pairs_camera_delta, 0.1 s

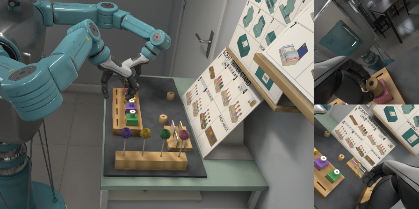R -125 -30 989, -13 85 51, 98 2 22, 50, tips 15 14 124, 24 79 125, 7 79 125. L -116 -92 1315, -14 85 51, 94 -5 33, 11, tips 10 -34 122, 23 -65 126, 6 -55 122. Base. Camera 715, 13 -85 -52

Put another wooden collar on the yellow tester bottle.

R: position x=+0 y=-1 z=+1 rotation rx=-0.1 ry=+0.0 rz=+0.0 grip=+1 thumb thumb_x=+0 thumb_y=+0 thumb_z=+0 index index_x=+0 index_y=+0 index_z=+0 middle middle_x=+0 middle_y=+0 middle_z=+0 | L: position x=+0 y=-2 z=+7 rotation rx=+0.7 ry=+0.1 rz=-0.3 grip=+2 thumb thumb_x=+0 thumb_y=+1 thumb_z=+0 index index_x=+1 index_y=-1 index_z=+0 middle middle_x=+0 middle_y=-3 middle_z=+1 | base forward=+0 left=+0 turn_left=+0.0
